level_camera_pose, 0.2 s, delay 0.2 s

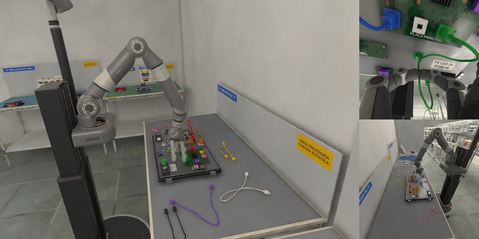R -89 661 1143, -25 96 -15, 36 -5 -93, 0, tips 0 -13 158, 30 125 156, 0 7 160, -30 126 155. Base. Camera 739, -2 36 93, 100 6 0
R478665536475596485536495407000t500500500i500500500m500500500r500500500 B500500500

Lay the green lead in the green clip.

R478668536475596485536495407000t500506497i500501499m500490494
